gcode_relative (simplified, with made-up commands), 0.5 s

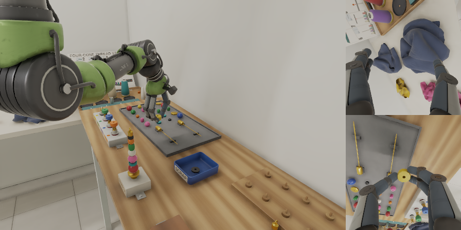R 459 -211 108, 0 1 -100, -97 26 0, 19, tips 0 -19 144, 12 17 146, -12 17 146. L 520 467 149, 49 27 -83, -80 -25 -55, 126, tips 0 75 145, 12 -74 147, -12 -74 147. Base. Camera -157 -542 419, 84 37 -40, 41 -91 1

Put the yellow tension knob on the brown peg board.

T1 G91 G1 X-23.2 Y-115.9 Z-5.6 A0.2 B0.1 C-15.6 S3.6
